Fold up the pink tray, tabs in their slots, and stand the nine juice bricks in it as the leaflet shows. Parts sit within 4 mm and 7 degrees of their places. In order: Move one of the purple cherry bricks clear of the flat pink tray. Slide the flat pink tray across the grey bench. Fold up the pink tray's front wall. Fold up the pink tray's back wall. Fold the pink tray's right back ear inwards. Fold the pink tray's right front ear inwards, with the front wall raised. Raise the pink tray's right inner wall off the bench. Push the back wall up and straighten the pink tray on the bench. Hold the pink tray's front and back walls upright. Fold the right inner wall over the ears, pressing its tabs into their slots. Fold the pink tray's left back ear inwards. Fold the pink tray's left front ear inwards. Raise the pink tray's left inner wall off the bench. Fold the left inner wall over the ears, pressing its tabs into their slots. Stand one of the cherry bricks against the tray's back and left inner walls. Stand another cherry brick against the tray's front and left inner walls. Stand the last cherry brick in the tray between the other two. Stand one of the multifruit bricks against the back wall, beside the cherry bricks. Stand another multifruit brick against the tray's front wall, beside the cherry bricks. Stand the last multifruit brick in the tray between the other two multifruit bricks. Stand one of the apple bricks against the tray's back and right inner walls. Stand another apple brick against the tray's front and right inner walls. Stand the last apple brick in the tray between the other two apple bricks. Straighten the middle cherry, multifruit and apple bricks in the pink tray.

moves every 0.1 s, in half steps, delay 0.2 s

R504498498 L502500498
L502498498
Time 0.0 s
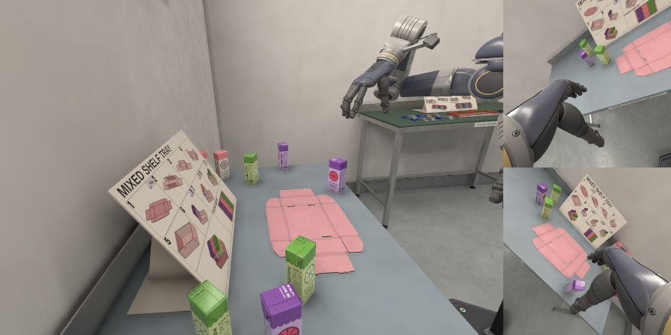C522 R583532426500600500403500474096t515488623i521606624m504606625r487607622l472604602e634521495 L600547329500600500597500526096t515512623i521394624m504394625r487393622l472396602e656542385

L498490494500500504500
L490476490500498510500e488500490
L484462484498498516500e482500483
L479446479495498522500e477498475
L473430473495498526500e471496473
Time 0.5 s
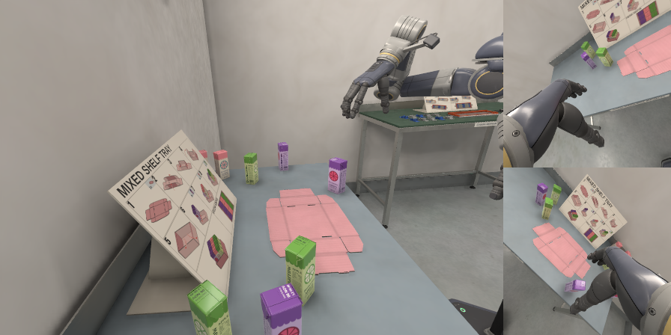C522 R583532426500600500403500474096t515488623i521606624m504606625r487607622l472604602e634521495 L599546328498600500596502526096t515512623i521394624m504394625r487393622l472396602e655541384

L471416469493498532500e465494463
L473402467489498536500e463496457
L477388467487500538500e459496449
L483378469485500542500e458494439
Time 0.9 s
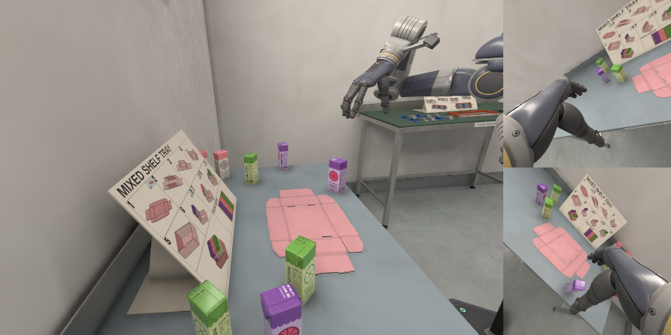C522 R583532426500600500403500474096t515488623i521606624m504606625r487607622l472604602e634521495 L591530322477597495593523527096t515512623i521394624m504394625r487393622l472396602e649540378

L489372472481502541500e458494431
L495368480475504541500e460492423
L502368490471504541500e464492415
L508374502469506537500e469492409
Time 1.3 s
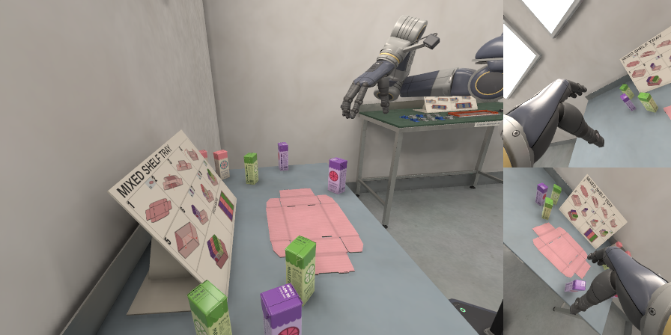C522 R583532426500600500403500474096t515488623i521606624m504606625r487607622l472604602e634521495 L586503315450585483582553522096t515512623i521394624m504394625r487393622l472396602e639538364

L510384514465508533500e473492399
L509402524461510527500e481488397
R502498498 L507426534459512519500e489488396
L501448542460512511500e497488392
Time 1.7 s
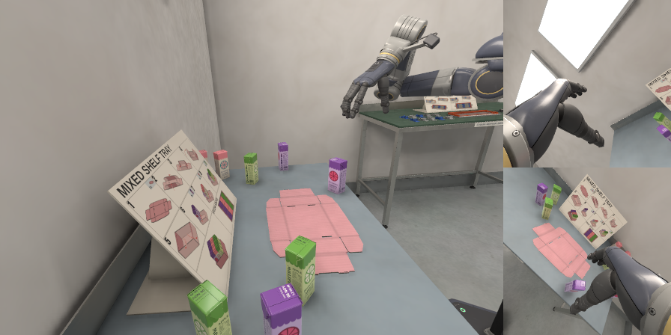C522 R583532426500600500403500474096t515488623i521606624m504606625r487607622l472604602e634521495 L585474315428561468564577502096t515512623i521394624m504394625r487393622l472396602e632536344

L495474544458512505500e507486390
L489498542460512497500e515484392
L481520539462512489500e521480399
L477540531465510481500e529474399
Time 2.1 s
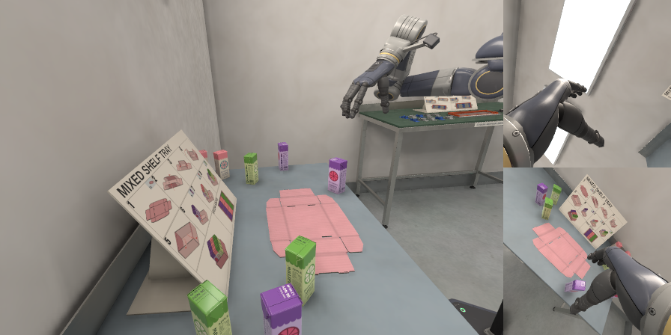C522 R583532426500600500403500474096t515488623i521606624m504606625r487607622l472604602e634521495 L585462323421544458557579476096t515512623i521394624m504394625r487393622l472396602e631532321

L475560517469508475500e535474407
L476574501473506471500e541476413
L478584487477504467500e544478419
L483588475483500467500e544476433
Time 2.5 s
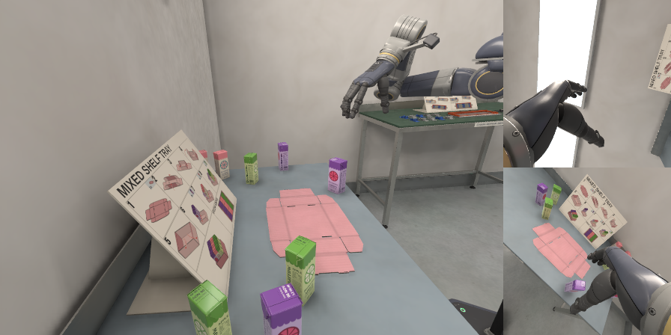C522 R583532426500600500403500474096t515488623i521606624m504606625r487607622l472604602e634521495 L579470331423540451563558449096t515512623i521394624m504394625r487393622l472396602e637526299

L489588468487496468500e544476441
L495584462491496470500e543476449
L499578460495494472500e539484457
L503566460497494476500e533486467
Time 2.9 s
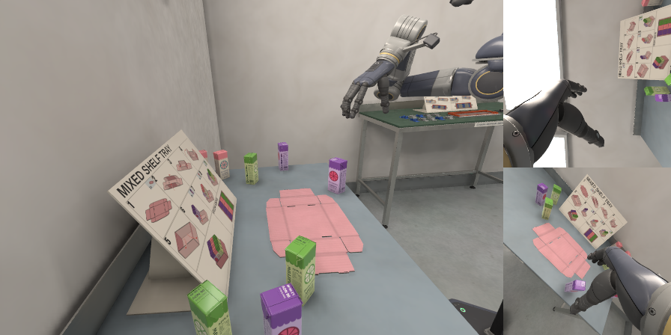C522 R583532426500600500403500474096t515488623i521606624m504606625r487607622l472604602e634521495 L575487327432549445573536442096t515512623i521394624m504394625r487393622l472396602e647520283

L505552466497494480500e527488477
L507540472498494484500e521488483
L507526480500496490500e514494488
L506512490500498494500e508498492
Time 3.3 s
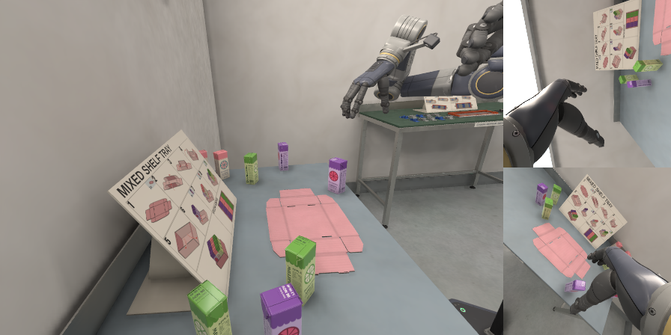C522 R583532426500600500403500474096t515488623i521606624m504606625r487607622l472604602e634521495 L575504318446559439581517444096t515512623i521394624m504394625r487393622l472396602e654517275

L504502498500500498500
hold
hold
hold
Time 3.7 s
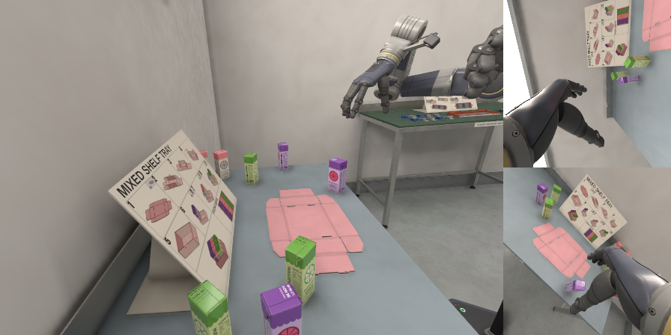C522 R583532426500600500403500474096t515488623i521606624m504606625r487607622l472604602e634521495 L576509314452562438584511446096t515512623i521394624m504394625r487393622l472396602e657516273

hold
hold
L506498500
hold
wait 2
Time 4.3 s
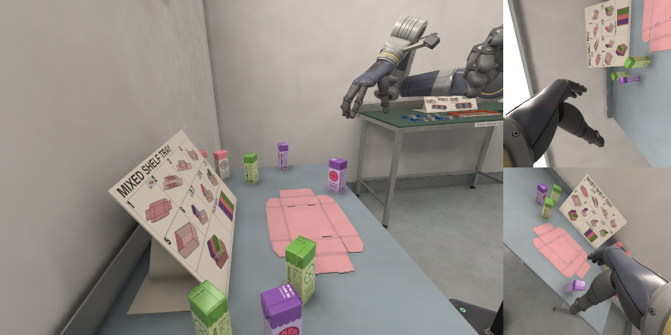C522 R583532426500600500403500474096t515488623i521606624m504606625r487607622l472604602e634521495 L576509315452562438584511446096t515512623i521394624m504394625r487393622l472396602e657516274

hold
Ri501500500r500495501
Rm501500500r500472499l501485506
Ri502500500m502500500r501440477l505454502
Rm502500500r502442452l507437477
Rr505468448l506454454
Rl504483458
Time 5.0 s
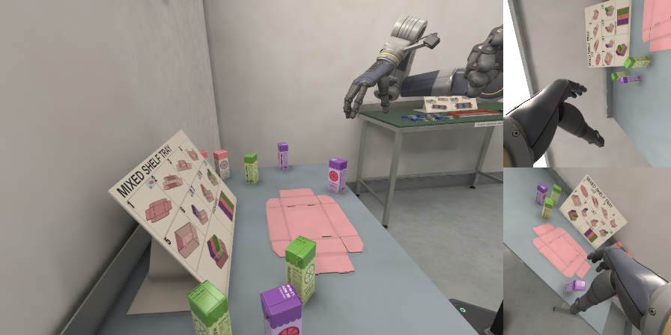C522 R583532426500600500403500474096t515488623i522605624m505606625r485572619l473584609e634521495 L576509315452562438584511446096t515512623i521394624m504394625r487393622l472396602e657516273

Rr500500489l501499481
Rl500501494
Rr500500499l501500498 B501499497
B507494485
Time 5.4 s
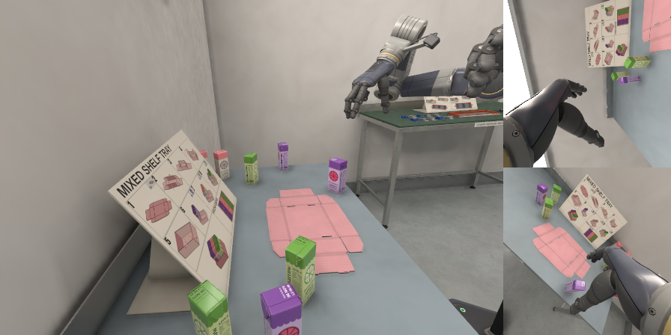C522 R583532426500600500403500474096t515488623i523606624m506606625r490540567l478538562e634521495 L576509315452562438584511446096t515512623i521394624m504394625r487393622l472396602e657516274

Rl501500499 B516486467
B523479452
B526476444
B526476443
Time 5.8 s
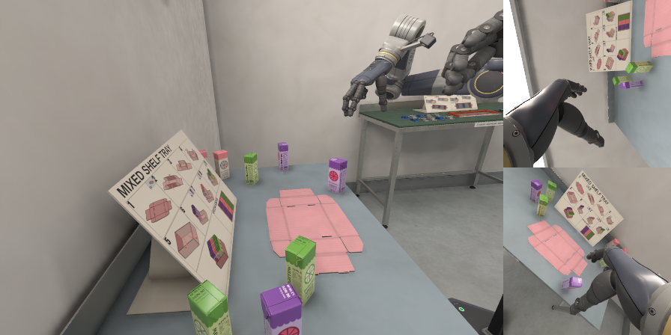C522 R583531433500600500402500479096t515488623i523606624m506606625r490540566l479539560e635521501 L570509322448562441581512442096t515512623i521394624m504394625r487393622l472396602e647516278

B523479451
B516485465
B507493484
hold
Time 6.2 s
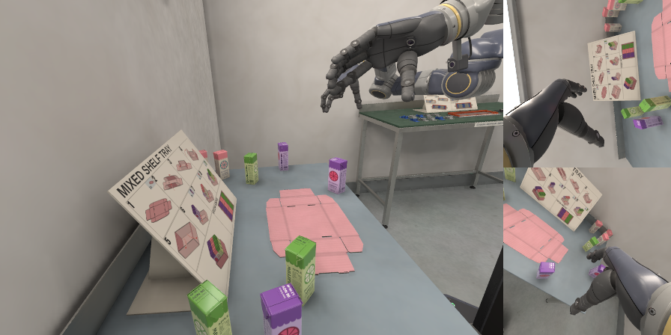C522 R576533460501600499400501494096t515488623i523606624m506606625r490540566l479539560e642521519 L547510353441562449571510431096t515512623i521394624m504394625r487393622l472396602e616516298

hold
hold
hold
hold
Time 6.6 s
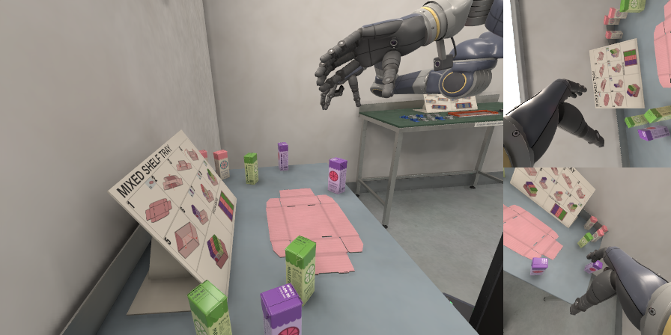C522 R578532467500600500400500498096t515488623i523606624m506606625r490540566l479539560e644521522 L545509360438562451568511428096t515512623i521394624m504394625r487393622l472396602e612516301

hold
hold
hold
L505498495
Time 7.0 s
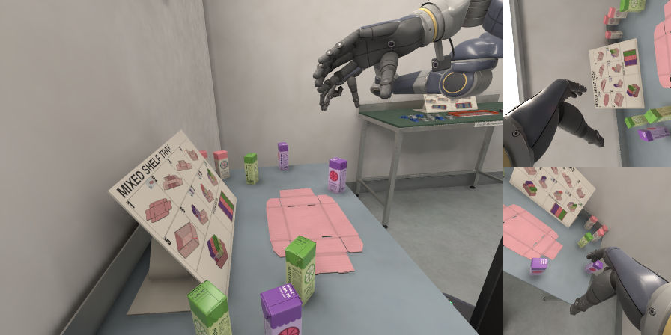C522 R577532468501600500400501498096t515488623i523606624m506606625r490540566l479539560e644521522 L543509361438562451568511428096t515512623i521394624m504394625r487393622l472396602e612516302

hold
E512503
E534507
E552511
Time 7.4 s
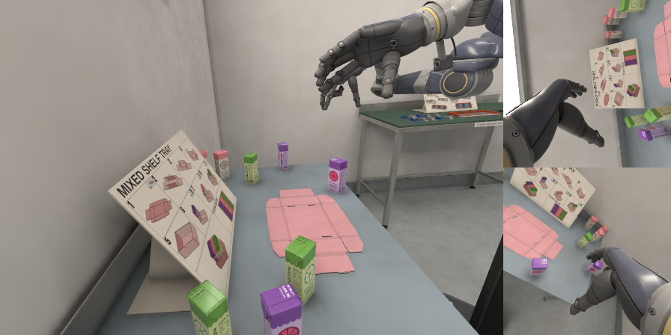C522 R577532467500600500400500498096t515488623i523606624m506606625r490540566l479539560e644521522 L544509361438562451568511428096t515512623i521394624m504394625r487393622l472396602e612516301

E552511
hold
L502498500
hold
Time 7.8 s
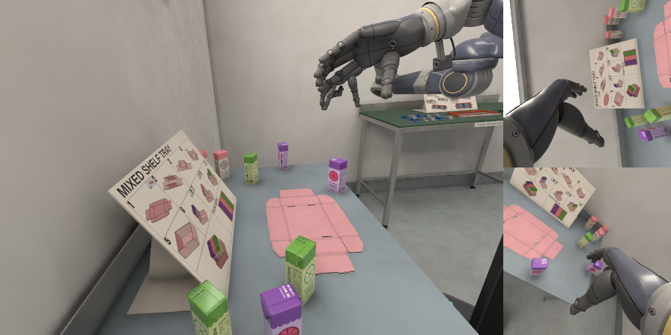C522 R577532467500600500400500498096t515488623i523606624m506606625r490540566l479539560e644521522 L544509361438562451568511428096t515512623i521394624m504394625r487393622l472396602e612516301

hold
hold
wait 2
R496520480500488500500t500505501i500492501m500494500
R491546460500474500500t500511501m500489500
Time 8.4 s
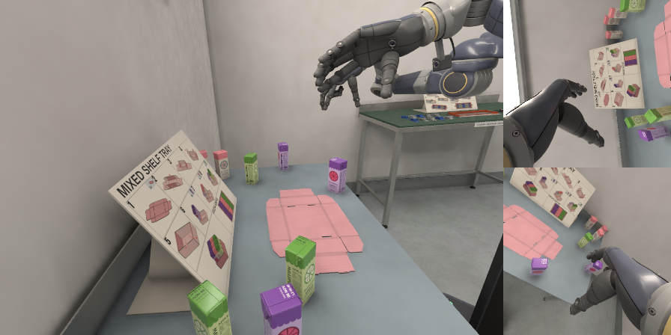C522 R577532467500600500400500498096t515488623i523606624m506606625r490540566l479539560e644521522 L544509361438562451568511428096t515512623i521394624m504394625r487393622l472396602e612516302

R485568442500462500500t500508501i501493501m500495500
R479582430500452502500t500505500i501497500m500495500e480560482
R479590424500446502500t500503501i500497500m500498500l500501499e478564476 L502500498
R479590424500448502500t500508501i500496500m500495500r500500498l500500498e474558472
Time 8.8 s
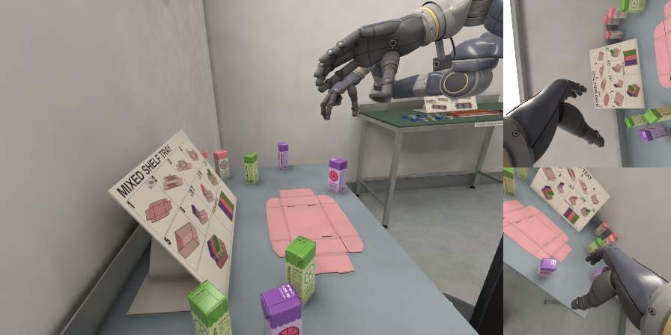C522 R575542460501600500402501481086t515497624i523597625m506598625r490540566l479539560e641528520 L544509361438562451568511428096t515512623i521394624m504394625r487393622l472396602e612516302

R485572438500458502500t500501500i499500500m500499500r500501500l500500499
R489550456500470502500t500498499i500501500r500500501
R494534472500480500500r500500501l500500501
R498520482500488500500
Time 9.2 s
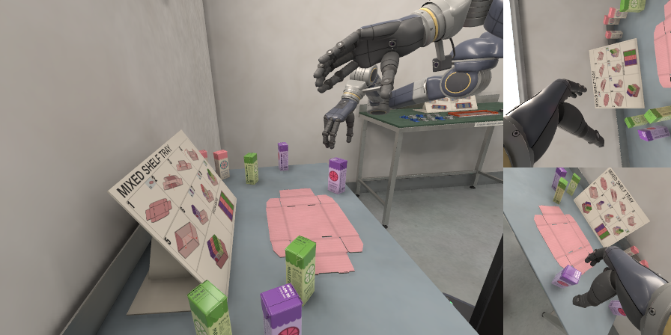C522 R570559445500600500414500449077t515502625i524594626m506595625r490540565l479539559e636540515 L544509361438562451568511428096t515512623i521394624m504394625r487393622l472396602e612516302

R500508492
R500500498
hold
hold
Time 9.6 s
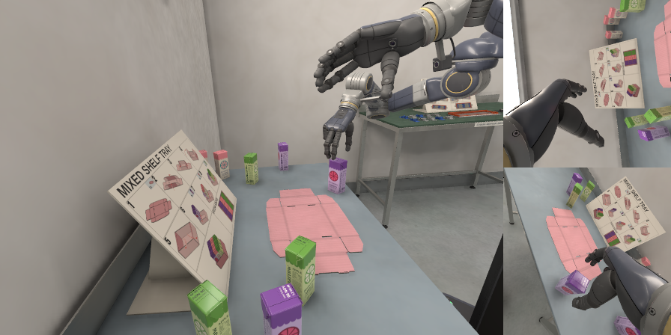C522 R569566440500600500422501437082t515498624i524595626m506595625r490540566l479539560e634543513 L544509361438562451568511428096t515512623i521394624m504394625r487393622l472396602e612516302

hold
hold
R504498500
R504496500
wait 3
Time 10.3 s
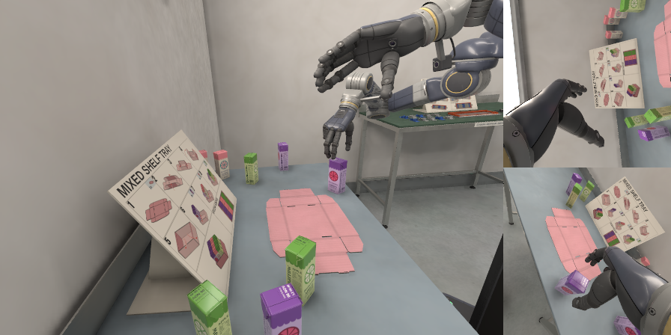C522 R569566440500600500422500437082t515498624i524595626m506595625r490540566l479539560e634543513 L544509361438562451568511428096t515512623i521394624m504394625r487393622l472396602e612516302

R502516500500506500500t500510500i500492500m500492500
R500532500500512500500t500514500i500489500m500488500
R500536500500510502500t500513500i500489500m500488500
R502532500t500512500i500489500m500488500
R504518498t500511500i500489500m500488500
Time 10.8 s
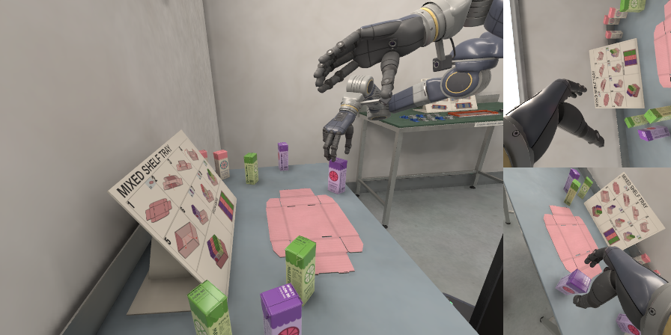C522 R569569440500600500419500441067t515506624i524588626m506588625r490540566l479539560e635546512 L544509361438562451568511428096t515512623i521394624m504394625r487393622l472396602e612516302

R504504498500500500500t500510500i500488500m500488500
Rt500509500i500487500m500488500
Rt500509500i500494500m500495500
Rt500501499i500499499m500499499
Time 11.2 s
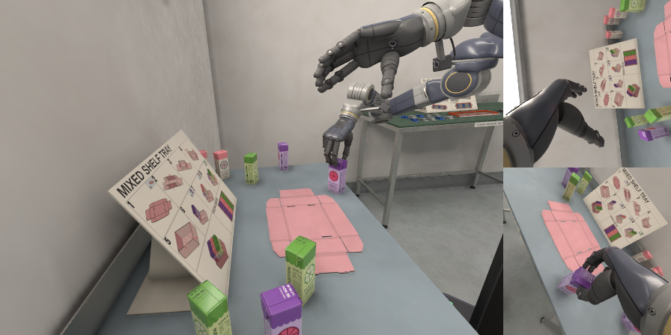C522 R569574440500600500418500443039t515520624i524574626m506573625r490540566l479539560e637549512 L544509361438562451568511428096t515512623i521394624m504394625r487393622l472396602e612516302

R502500500t501506498i499499498m500499498r500500498l500501498
Rt502510498i499495499m500495498r500500497l501500497
Ri499495499r500500497l501501497
Rt501511498i500493499m500494498r500500497l501501497
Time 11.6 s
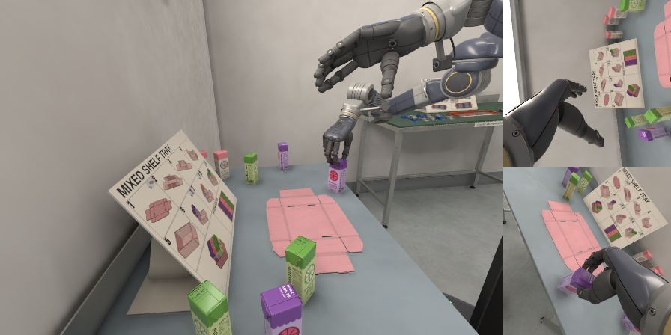C522 R569574440500600500418500443036t514520624i524571626m506571626r490540566l479539560e637549512 L544509361438562451568511428096t515512623i521394624m504394625r487393622l472396602e612516302

R502494500r500500497
R500474502r500500497l500500498e488478504
R494454504m500494499r500500497l500500498
R474462514
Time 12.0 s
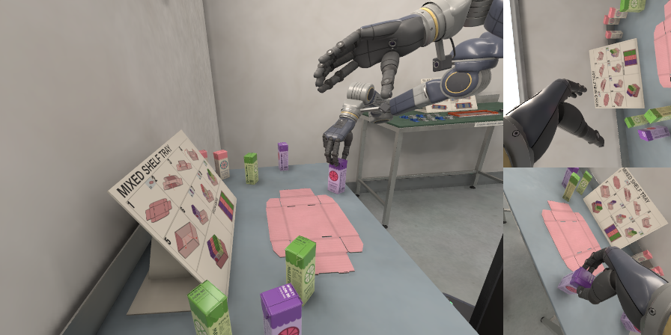C522 R569573440500600500418500443034t515521624i524571625m506570625r490540562l479540555e637548512 L544509361438562451568511428096t515512623i521394624m504394625r487393622l472396602e612516302

R452480527i499494499r500501497l500501498
R425492543
R405498553e468482486
R397504558r499501499l500501499e460478481
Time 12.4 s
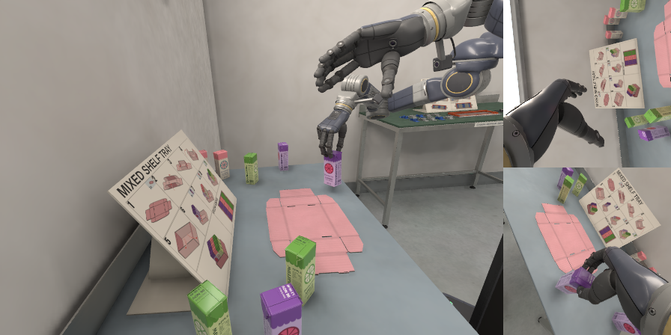C522 R562567443500600500418500443034t515521624i524571625m507570626r490540559l479540553e633543512 L544509361438562451568511428096t515512623i521394624m504394625r487393622l472396602e612516302

R397502558e456480475
R409500551e456482471
R427502541r500501499e460484471
R456512525e474494480
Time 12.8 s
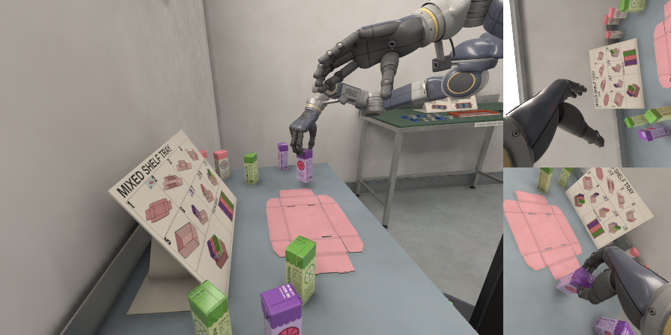C522 R543567454500600500418500443034t515521624i524571625m507570626r490542557l478542552e625539508 L543509361438562451568511428096t515512623i521394624m504394625r487393622l472396602e612516302

R480522512
R496524504
R502518498
R504508498
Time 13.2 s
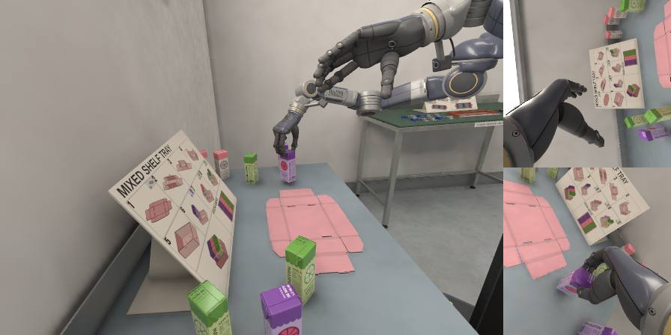C522 R528570462500600500418500443034t515521624i524571625m507570626r490542556l478542551e619538504 L543509361438562451568511428096t515512623i521394624m504394625r487393622l472396602e612516302

hold
hold
hold
hold
